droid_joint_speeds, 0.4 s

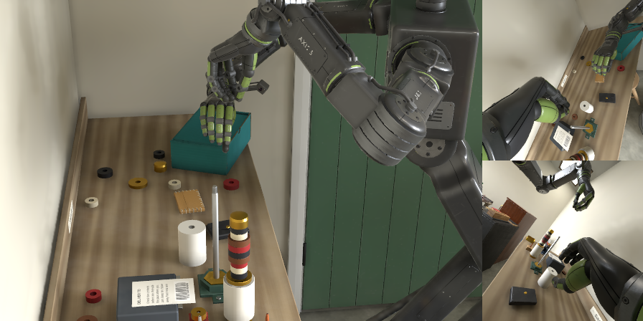R joints 79 26 -102 82 -1 40 74, 443 92 187, -11 68 -73, -11 72 69, 40, tips 15 19 125, 21 74 126, 4 74 126, -13 75 121, -27 77 109. L joints 111 81 -75 121 100 -83 19, 382 302 392, 0 0 -100, -91 41 0, 0, tips 15 -41 124, 21 -51 126, 4 -50 125, -13 -51 121, -27 -53 109. Torso joints 454. Base. Camera 148 1633 933, 15 -88 -45, -99 -17 0

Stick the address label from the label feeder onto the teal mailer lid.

[0.00, 0.02, 0.00, 0.03, 0.00, -0.01, -0.01, 0.58, 0.000, 0.000, 0.000, 0.000, 0.000, 0.000, 0.000, 0.000, 0.000, 0.000, 0.000, 0.000, 0.000, 0.000, 0.000, 0.01, 0.00, 0.01, 0.02, 0.00, -0.01, 0.02, 1.00, 0.000, 0.000, 0.000, 0.000, 0.000, 0.000, 0.000, 0.000, 0.000, 0.000, 0.000, 0.000, 0.000, 0.000, 0.000, 0.000, 0.116, 0.236, 0.005]
